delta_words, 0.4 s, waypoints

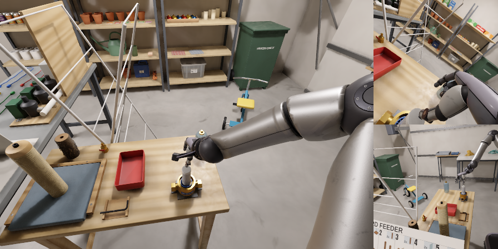R -3 485 384, -28 96 4, -7 -7 100, 36, tips 10 7 105, 13 74 105, 5 36 62, -8 34 55. Base. Camera 651, 0 66 75, 100 0 0

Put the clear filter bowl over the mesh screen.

R up 3 tipaway 0 open 1t502499500i499501500m500500500r500500500 B500500500
